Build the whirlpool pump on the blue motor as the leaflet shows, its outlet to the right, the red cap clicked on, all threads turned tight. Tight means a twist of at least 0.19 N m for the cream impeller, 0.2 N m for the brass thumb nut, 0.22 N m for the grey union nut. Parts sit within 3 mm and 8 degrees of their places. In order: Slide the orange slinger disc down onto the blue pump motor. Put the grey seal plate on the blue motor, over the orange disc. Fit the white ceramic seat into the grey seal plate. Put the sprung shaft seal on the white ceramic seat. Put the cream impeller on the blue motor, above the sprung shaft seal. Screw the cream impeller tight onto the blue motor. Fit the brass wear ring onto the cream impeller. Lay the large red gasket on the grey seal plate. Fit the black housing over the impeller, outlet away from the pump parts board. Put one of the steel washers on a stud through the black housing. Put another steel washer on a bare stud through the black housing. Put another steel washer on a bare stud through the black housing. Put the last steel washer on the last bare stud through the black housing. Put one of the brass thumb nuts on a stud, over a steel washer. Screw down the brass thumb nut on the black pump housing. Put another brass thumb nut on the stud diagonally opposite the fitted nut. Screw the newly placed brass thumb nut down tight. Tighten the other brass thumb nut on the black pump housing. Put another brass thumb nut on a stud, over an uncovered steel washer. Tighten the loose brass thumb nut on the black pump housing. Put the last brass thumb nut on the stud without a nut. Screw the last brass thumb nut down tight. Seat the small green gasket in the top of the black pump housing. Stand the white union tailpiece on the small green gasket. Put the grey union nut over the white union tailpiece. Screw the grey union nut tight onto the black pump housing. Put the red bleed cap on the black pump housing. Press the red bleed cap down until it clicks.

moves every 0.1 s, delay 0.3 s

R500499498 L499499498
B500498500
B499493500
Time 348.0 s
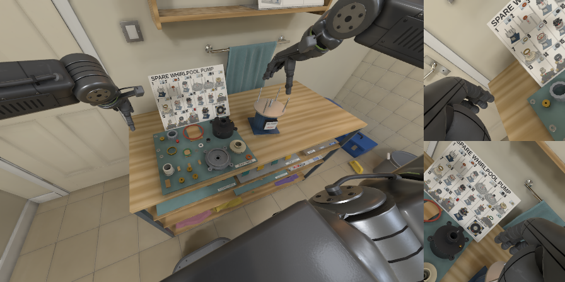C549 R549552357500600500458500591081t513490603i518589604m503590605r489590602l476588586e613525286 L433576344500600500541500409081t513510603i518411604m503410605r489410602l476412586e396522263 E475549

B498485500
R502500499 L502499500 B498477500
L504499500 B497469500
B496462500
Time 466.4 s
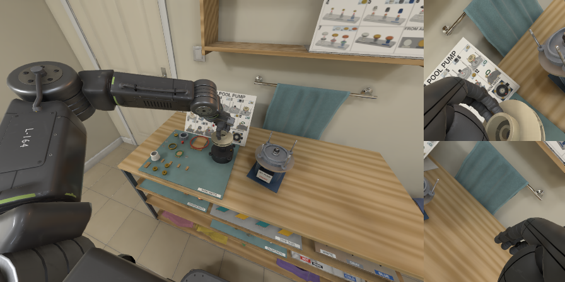C542 R619556290500600500531500595081t513490603i518589604m503590605r489590602l476588586e619528195 L510582357499600500448500415034t513485604i520439605m506439605r491464547l482465542e424529322 E518542

B530517427
B528516431
B525514439
B520512451
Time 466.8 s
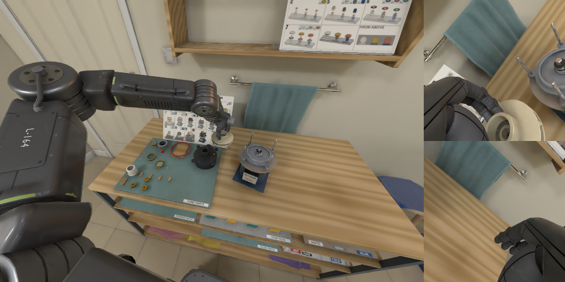C542 R619556290500600500531500595081t513490603i518589604m503590605r489590602l476588586e619528194 L510583357499600500448500415034t513485604i520439605m506439605r491464547l482465542e424529321 E518542

B514508465
B507504483
hold
hold
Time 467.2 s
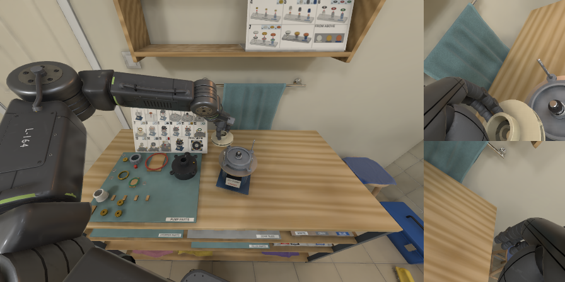C542 R619556290500600500531500595081t513490603i518589604m503590605r489590602l476588586e619528193 L510583356499600500448500415034t513485604i520439605m506439605r491464547l482465542e424529320 E518542

hold
hold
hold
L499489500
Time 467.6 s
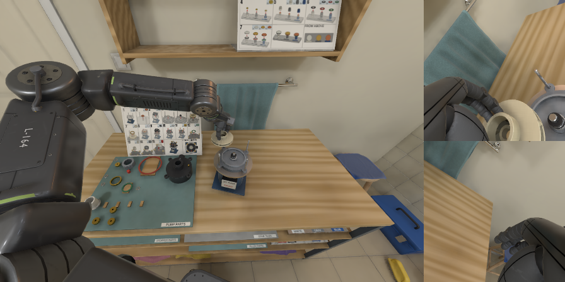C542 R619556290500600500531500595081t513490603i518589604m503590605r489590602l476588586e619528194 L510582356499600500448500415034t513485604i520439605m506439605r491464547l482465542e423529321 E518542

L501480498
L512484495500498500500
L524498492500496500500
L532511490500495500500
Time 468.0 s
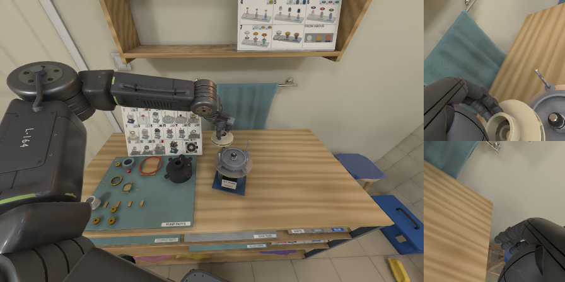C542 R619556290500600500531500595081t513490603i518589604m503590605r489590602l476588586e619528194 L510582356499600500448500415034t513485604i520439605m506439605r491464547l482465542e424529320 E518542

L532518490500495499500
L524520492500496499500e527503508
L513521494e518505506
L505516496t502485497
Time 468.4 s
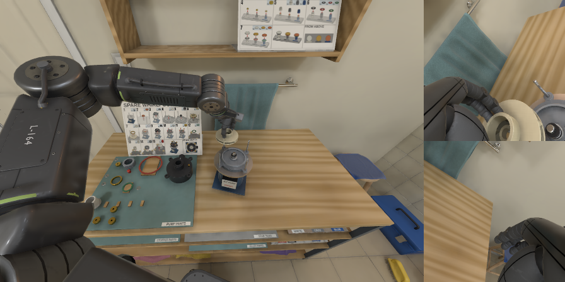C542 R619556290500600500531500595081t513490603i518589604m503590605r489590602l476588586e619528194 L515580355499600500451499413034t513485604i520439605m506439605r491464547l482465542e429527322 E518542

hold
hold
hold
hold
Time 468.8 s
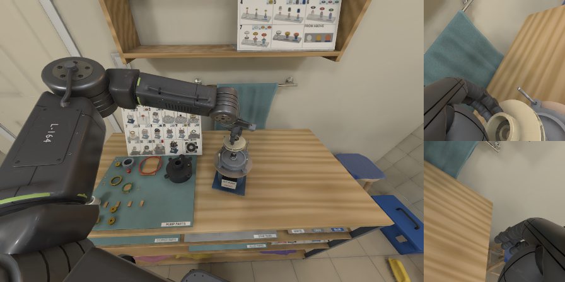C542 R619556290500600500531500595081t513490603i518589604m503590605r489590602l476588586e618528194 L521586353500600499454499411034t513485604i520439605m506439605r491464547l482465542e436528324 E518542

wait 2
L499501500
L499504500
L499506500
L500507499
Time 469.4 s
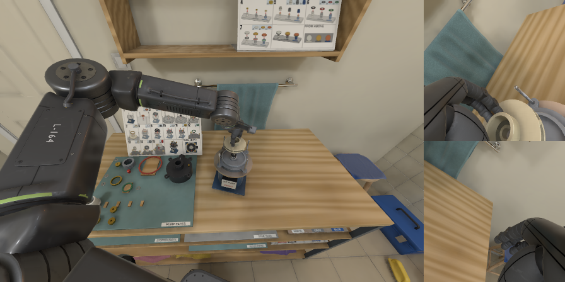C542 R619556290500600500531500595081t513490603i518589604m503590605r489590602l476588586e619528194 L522587353500600500454500411034t514485604i520439605m506439605r491464547l482465542e436528324 E518542

L500507499501500500500
L500507499
L500507499
L500507499
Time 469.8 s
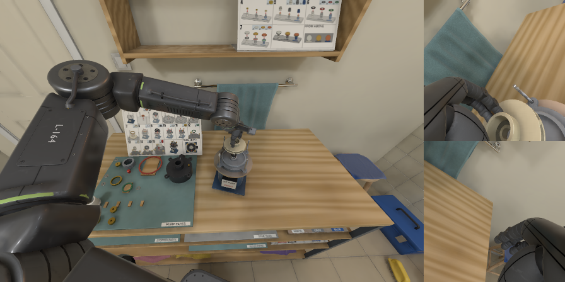C542 R619556290500600500531500595081t513490603i518589604m503590605r489590602l476588586e619528194 L522589353500600499454500411034t514485604i520439605m506439605r491464547l482465542e436529325 E518542

L500507499
L499507499
L499507499
L499506499
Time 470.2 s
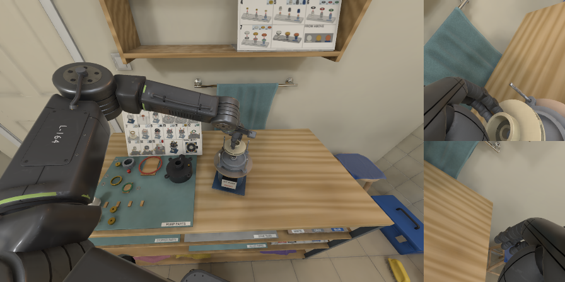C542 R619556290500600500531500595081t513490603i518589604m503590605r489590602l476588586e619528194 L522591353500600500454500411034t514485604i520439605m506439605r491464547l482465542e437530325 E518542

L499506499
L499506499
L498507499
L498507499
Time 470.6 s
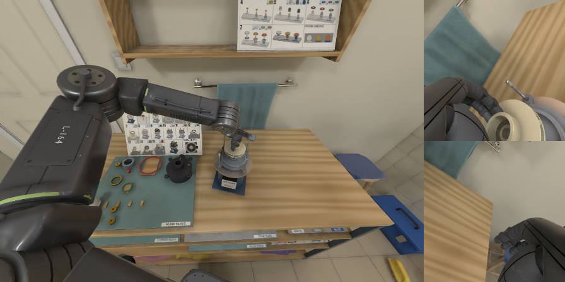C542 R619556290500600500531500595081t513490603i518589604m503590605r489590602l476588586e619528194 L523594353500600500454500411034t514485604i520439605m506439605r491464547l482465542e438532326 E518542

L498507499
L499507499
L499506499
Lt500485497
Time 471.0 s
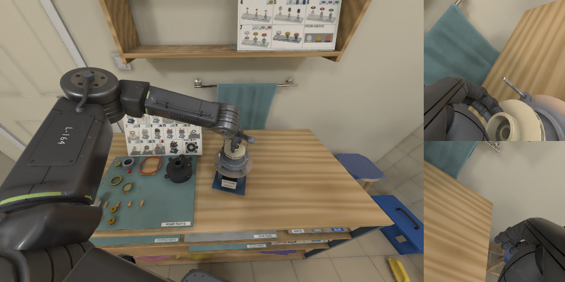C542 R619556290500600500531500595081t513490603i518589604m503590605r489590602l476588586e619528194 L522596353500600500454500411034t514485604i520439605m506439605r491464547l482465542e438533326 E518542

L499502500
L499502500
hold
L498502499
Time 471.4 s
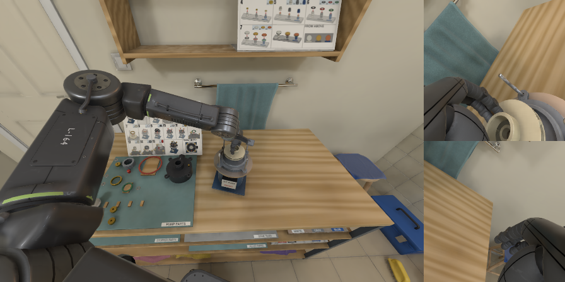C542 R619556290500600500531500595081t513490603i518589604m503590605r489590602l476588586e619528194 L522598353500600500454500411034t514485604i520439605m506439605r491464547l482465542e438534326 E518542

hold
hold
hold
Lt501484497i498509498
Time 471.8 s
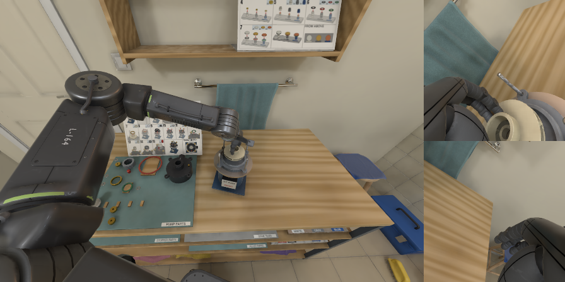C542 R619556290500600500531500595081t513490603i518589604m503590605r489590602l476588586e619528194 L523599353500600500454500411034t513485604i520439605m506439605r491464547l482465542e438534327 E518542

Lt501485497
hold
L499499499500502500500t501482496i498510498m500508498
L499499499500512500500t501480496i498511498e495500499
L499499499500525500500t501479495i498512497m500509497
L499499499500542500500t501486497i499509498m500506498
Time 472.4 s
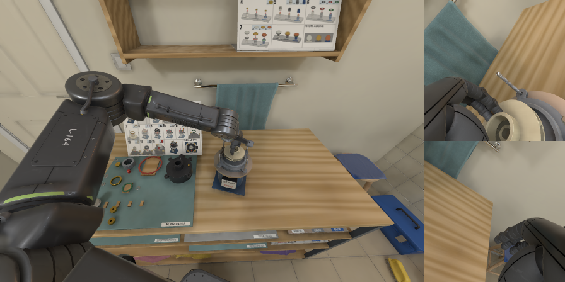C542 R619556290500600500531500595081t513490603i518589604m503590605r489590602l476588586e618528194 L522599353500600500454500411034t513485604i520439605m506439605r491464547l482465542e438535327 E518542

L499500499499556500500t501484497i499510498m500507498
L499499499500564499500t501482496i499511498m500508498
L499499500500568498500t501480495i499512497m500510497
L499499500500570498500i499513497
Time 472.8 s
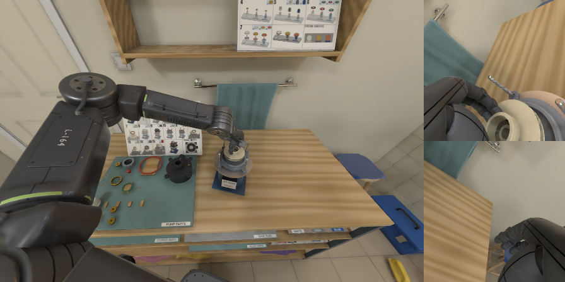C542 R619556290500600500531500595081t513490603i518589604m503590605r489590602l476588586e618528194 L523599353499600500431499427034t514485604i519439605m506439605r491464547l482465542e435535326 E518542

L499499500500573498500e516541509
L499499499499575498500t500480495
L499499498498576497500e548525510
L499499498498561497500
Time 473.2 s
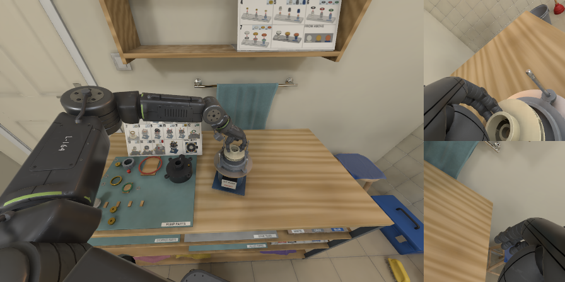C542 R619556290500600500531500595081t513490603i518589604m503590605r489590602l476588586e619529194 L523599353497600500401497489033t514484604i520438605m506439605r491464547l482465542e431542327 E518542

L499498498498539497500t498481495
hold
hold
L499499498500503500500
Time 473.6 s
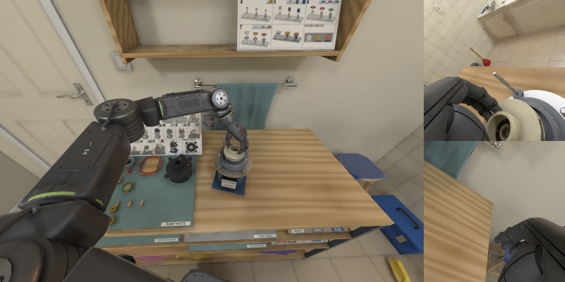C542 R619556290500600500531500595081t513490603i518589604m503590605r489590602l476588586e618528194 L523599353500600501419499558033t515484604i520438605m506439605r491464547l482465542e441551329 E518542

hold
L499499499
hold
Lt499482496i499510498m500508498
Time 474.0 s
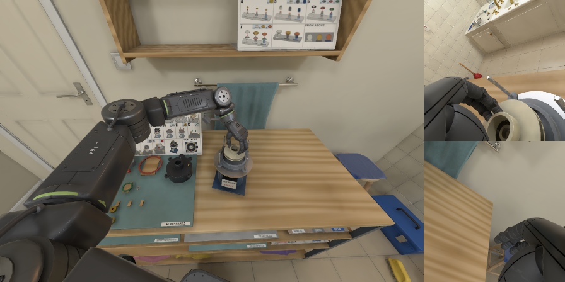C542 R619556290500600500531500595081t513490603i518589604m503590605r489590602l476588586e618528194 L523599352501600500425501566033t513484604i520439605m506439605r491464547l482465542e445551330 E518542

Lt500492499i499505499m500504499
Lt500501500i500499500m500499500
Lt500501500
Lt500501500i500498500m500498500
Lt500502500i500498500m500498500
Lt500503500i500496500m500496500
Lt500503500
Lt499501500r500501502l500501501
Lr500501503l500502504
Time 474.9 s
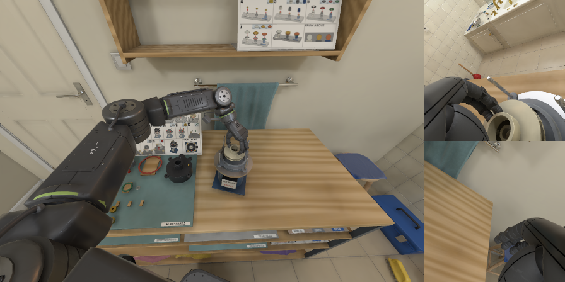C542 R619556290500600500531500595081t513490603i518589604m503590605r489590602l476588586e618528194 L523598352501600500426501567039t514488604i520436605m506437605r491464547l482465542e445551330 E518542

L499499499500499500500m500499500r500503504l500501503
L498499499500490500500r500501505l501501505
L498499500500477500500t500499500
L498500500500461500500r500500503l500500503e470487496
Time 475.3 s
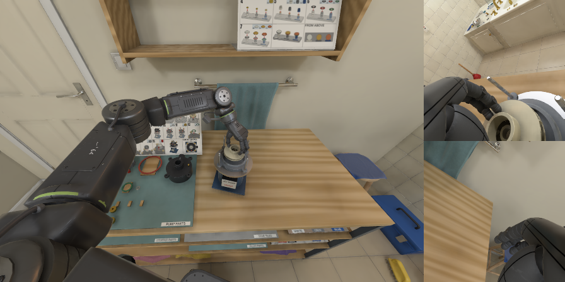C542 R619556290500600500531500595081t513490603i518589604m503590605r489590602l476588586e618528194 L523598352501600500426501567043t513489604i520433605m506434605r492465549l482466544e445551330 E518542

L498500500500448500500
L498499499500439500500r500500502l500500501
L498499499500436499500
L499499498501435498500
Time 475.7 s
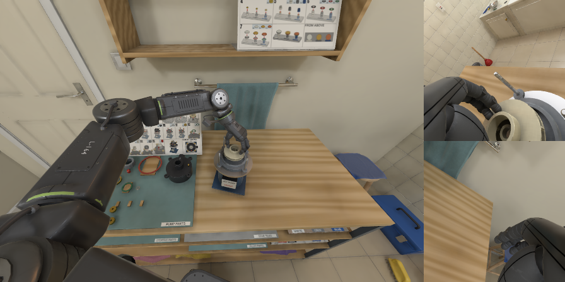C542 R619556290500600500531500595081t513490603i518589604m503590605r489590602l476588586e618528194 L523599353499600500411499546043t513489604i520433605m506433605r492466554l482467549e441550329 E518542

L499499498500436498500
L499499498500436498500l500500501e507466494
L499499498500436498500i499499500
L500499499501435498500
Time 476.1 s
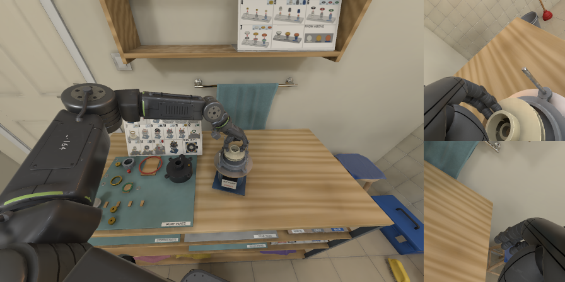C542 R619556290500600500531500595081t513490603i518589604m503590605r489590602l476588586e619528194 L523599353498600501402498480043t513489604i520434605m506433605r492466555l482467549e432541327 E518542

L500499501502433499500
L500499501502433499500i500499500m499500500e547487502
L500499500502433500500e561475496
L499499499502433500500e571465488
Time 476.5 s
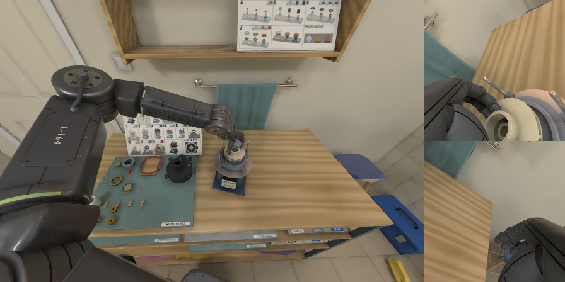C542 R619556290500600500531500595081t513490603i518589604m503590605r489590602l476588586e619529194 L522600352499600499435498424043t513489604i520433605m506433605r492466556l482467550e435532325 E518542

L499499499501433501500e573469484
L498498500501444501500e560479485
L498498499501463501500
hold
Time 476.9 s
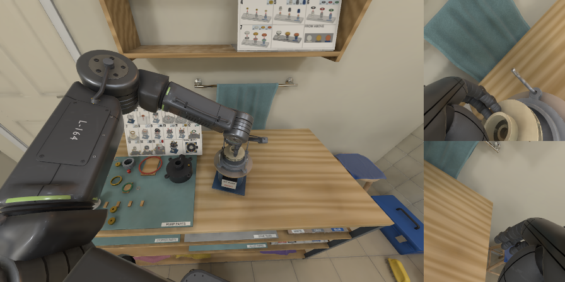C542 R619556290500600500531500595081t513490603i518589604m503590605r489590602l476588586e619528194 L523600352501600499500499400043t513489604i520433605m505433605r492466556l482467550e450526325 E518542

L498499499
hold
hold
hold
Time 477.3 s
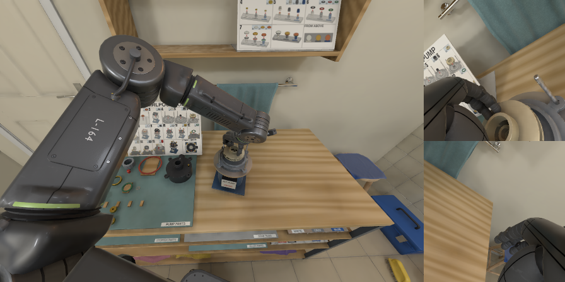C542 R619556290500600500531500595081t513490603i518589604m503590605r489590602l476588586e618528194 L522599353500600500539500408044t513489604i520432605m505433605r492466556l482467550e464520321 E518542

Lt500495500i500505500m500505500
hold
Lt500495500i500505500
Lt500496500i500501500m500501500
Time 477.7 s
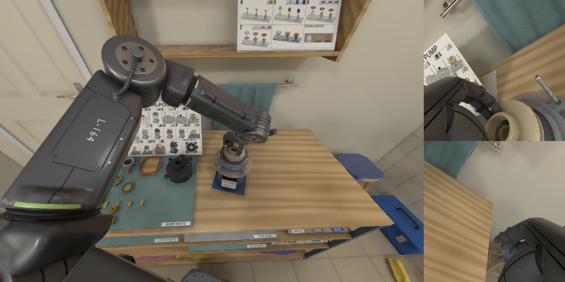C542 R619556290500600500531500595081t513490603i518589604m503590605r489590602l476588586e618528194 L522599353500600500540500408043t513488604i520432605m505433605r492466556l482467550e465520321 E518542

Lt501481496i499508499m500508498r500500498l501500498
Lt503467489i499515496m500515495
Lt503463485i498518495m500517493r500500497
Lt503466487i498518495m500517494l500500498
L499499500500507500500t502471490i498515496m500515495r500500498
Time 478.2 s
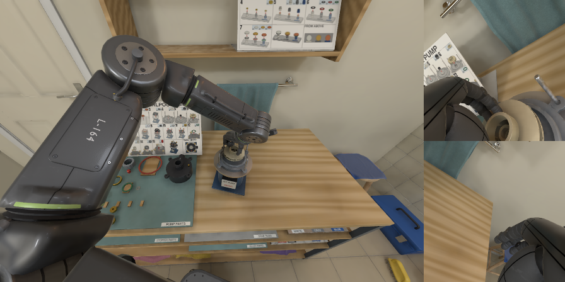C542 R619556290500600500531500595081t513490603i518589604m503590605r489590602l476588586e618528194 L522599353500600500540500408034t513484604i520438605m505437605r492466555l482467549e465520321 E518542

L499499500500519500500t501476493i499512498m500512497r500500498l500500498
L498499500500535500500t500482495i499509498m500509498r500500498l500500498e473495502
L498500500500550500500t500487497i499506499m500506499r500500498
L498500499500561500500t500490498i499504499m501505499r500500498l500499498e445510508
L498499499500567500500t500492499i500503500m501503500r500500498
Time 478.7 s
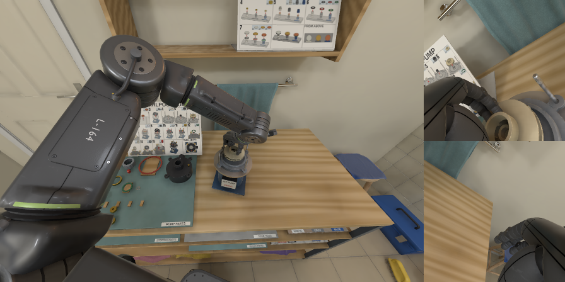C542 R619556290500600500531500595081t513490603i518589604m503590605r489590602l476588586e618528194 L522599353500600500535500406033t513483604i520438605m505438605r492466552l482467547e464520321 E518542

L498499499500569499500t500493499i500502499r500499499
L498499499500570499500t500490499i500504500m500504499e447523504
L498500499500569499500t500486497i499506499m500507498r500499499l500500499
L499499499501566498500t500482496i499509498m500509497e466529504
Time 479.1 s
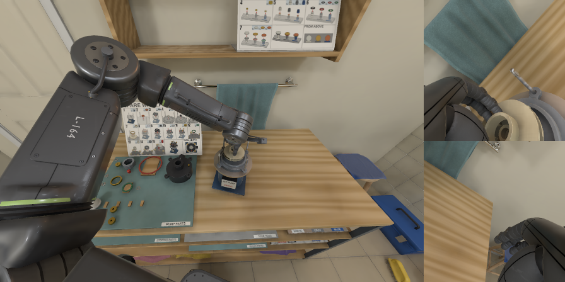C542 R619556290500600500531500595081t513490603i518589604m503590605r489590602l476588586e618529194 L522599353499600500479499402034t513485604i520438605m505438605r492466549l482466545e450521323 E518542

L499499500500564498500r500499499e474544508
L499499500500563497500t500484496i499509498r500499499l500499499
L499499500500565498500
L499499500499567498500t500483496
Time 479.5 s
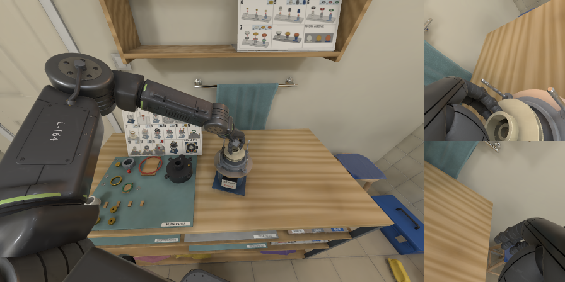C542 R619556290500600500531500595081t513490603i518589604m503590605r489590602l476588586e619529194 L522599352498600499419498441034t513483604i520437605m505437605r492465548l482466544e436527324 E518542

L499499499499570498500t500482496m500509498r499499499e529541511
L499499499498571498500i499509499e545527510
L499499499498565497500t499482496e551515508
L499499498498546498500i499510498m500510497
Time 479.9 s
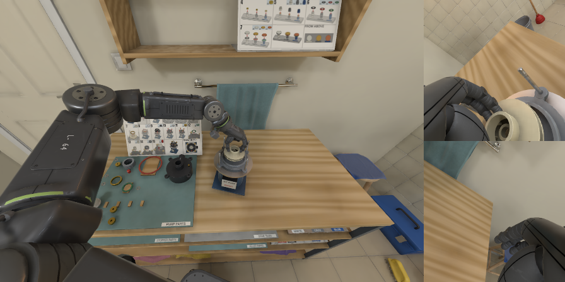C542 R619556290500600500531500595081t513490603i518589604m503590605r489590602l476588586e619529194 L523599353498600501400498504033t514483604i520438605m505438605r492464548l482465543e433543327 E518542

Lt498485496i499510498
L499499498t498486497i499509499m500509498
L499499499500504500500t498486497i499507499m500508498
L499499499t499486497m500507498
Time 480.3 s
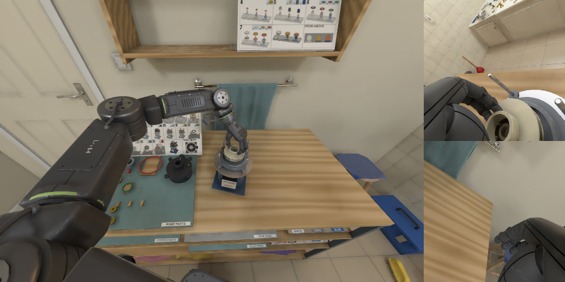C542 R619556290500600500531500595081t513490603i518589604m503590605r489590602l476588586e618529194 L522599353500600500425500566033t514483604i520437605m505437605r491464547l481465543e445550330 E518542

Lt500488498i499506499m500506498
Lt500489498i499505499
Lt500493499i499503499m500504499
Lt500498500i500501500m500501500
